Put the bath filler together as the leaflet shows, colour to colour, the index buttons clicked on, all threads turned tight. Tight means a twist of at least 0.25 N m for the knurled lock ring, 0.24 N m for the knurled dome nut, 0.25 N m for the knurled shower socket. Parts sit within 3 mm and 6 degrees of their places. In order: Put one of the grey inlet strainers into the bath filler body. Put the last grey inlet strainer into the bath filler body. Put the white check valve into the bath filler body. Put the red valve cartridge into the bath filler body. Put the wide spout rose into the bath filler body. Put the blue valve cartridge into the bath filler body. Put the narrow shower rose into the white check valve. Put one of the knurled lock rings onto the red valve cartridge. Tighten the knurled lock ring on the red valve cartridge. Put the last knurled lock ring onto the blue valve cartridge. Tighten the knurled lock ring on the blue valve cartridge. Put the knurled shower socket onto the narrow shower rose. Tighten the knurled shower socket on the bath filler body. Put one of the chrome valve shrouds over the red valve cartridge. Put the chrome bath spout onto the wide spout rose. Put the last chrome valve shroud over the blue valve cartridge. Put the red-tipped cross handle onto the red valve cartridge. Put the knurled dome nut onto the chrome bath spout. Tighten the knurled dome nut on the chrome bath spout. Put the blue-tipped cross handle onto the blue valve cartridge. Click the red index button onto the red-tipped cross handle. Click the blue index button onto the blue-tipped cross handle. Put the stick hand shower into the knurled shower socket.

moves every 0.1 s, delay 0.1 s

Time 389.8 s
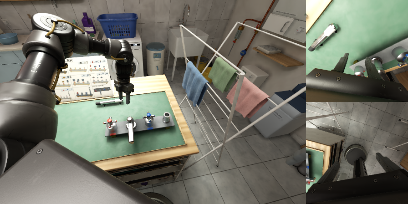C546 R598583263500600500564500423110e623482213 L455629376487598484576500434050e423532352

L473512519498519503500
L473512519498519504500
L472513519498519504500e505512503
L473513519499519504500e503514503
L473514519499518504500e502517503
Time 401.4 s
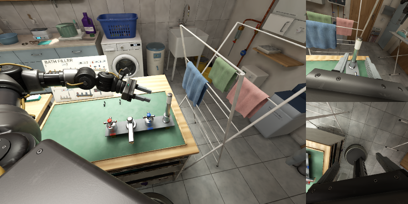C546 R598583263500600499564500423110e623482213 L497600356594534492492500400050e378559330

hold
L500500499
hold
hold
hold
hold
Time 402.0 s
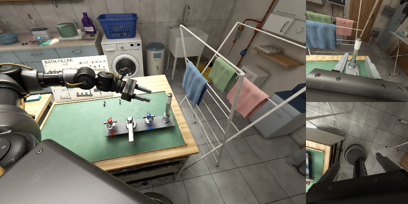C546 R598583263500600499564500423110e623482213 L497600356594534492492500400050e378559330

hold
hold
L500500500
hold
hold
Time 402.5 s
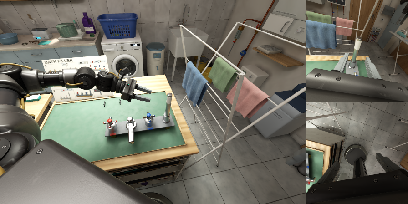C546 R598583263500600499564500423110e623482213 L497600356594534492492500400050e378559330

done
